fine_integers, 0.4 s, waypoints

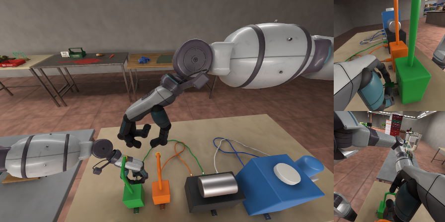R 320 26 1255, -38 4 -93, 9 100 0, 10, tips 24 37 134, 26 80 135, 9 55 93. L 361 115 880, -40 -6 -91, -14 99 0, 1, tips 24 -42 132, 30 -71 135, 9 -55 80. Base. Camera 127 -10 1547, 75 -9 -65, -11 -99 0
32046,2557,125457,-1174,-27498,-277,999,2384,3691,13351,2596,7995,13505,880,5465,9258,36134,11470,88039,1906,-27164,419,60,2395,-4208,13224,2977,-7081,13484,888,-5535,7973,0,0,0

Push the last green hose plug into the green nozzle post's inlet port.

31917,2548,125514,-1173,-27517,-275,975,2411,3628,13355,2614,8062,13482,880,5469,9273,34523,11631,88243,1856,-27166,399,0,2785,-6446,11996,3212,-4890,12110,887,-5538,7871,-22,2,0
